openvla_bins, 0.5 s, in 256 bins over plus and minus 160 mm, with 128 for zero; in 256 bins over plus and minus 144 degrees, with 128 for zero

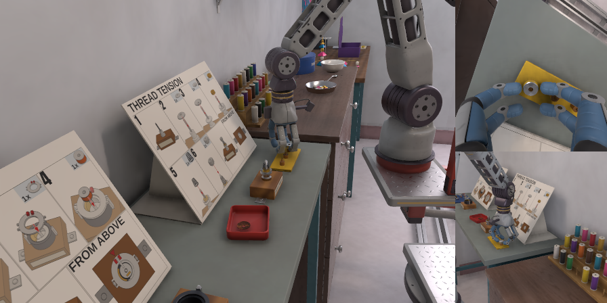R 161 -6 1116, 7 91 41, 17 40 -90, 26, tips 19 -21 131, 18 21 131, -18 21 130, -18 -21 131. Base. Camera 484, -7 -91 -41

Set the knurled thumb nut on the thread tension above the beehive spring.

128 128 128 128 128 128 32 128 131 128 128 124 128 128 124 128 128 133 128 128 128 128
